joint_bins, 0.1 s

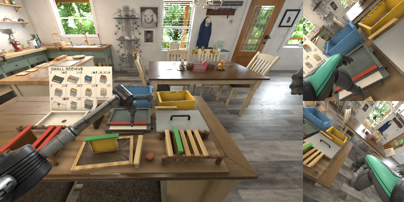R joints 29 76 19 115 81 -104 21, 382 -405 1271, -1 0 -100, 100 0 -1, 28, tips 15 26 124, 24 68 126, 6 68 125, -10 40 66, -21 39 60. L joints 58 23 -52 83 29 -80 45, 612 98 1002, -1 0 -100, -100 -4 1, 96, tips 15 12 123, 21 -104 125, 4 -105 126, -12 -105 122, -28 -103 103. Torso joints 342. Base. Head 0 30. Camera 108 0 1421, 85 0 -53, 0 -100 0

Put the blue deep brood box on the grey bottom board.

128 128 128 128 128 128 128 75 128 128 128 128 128 128 128 128 128 128 128 128 128 128 128 132 128 130 130 130 122 127 207 128 125 128 128 130 128 128 130 128 128 131 128 128 132 130 128 128 128 128 128 128
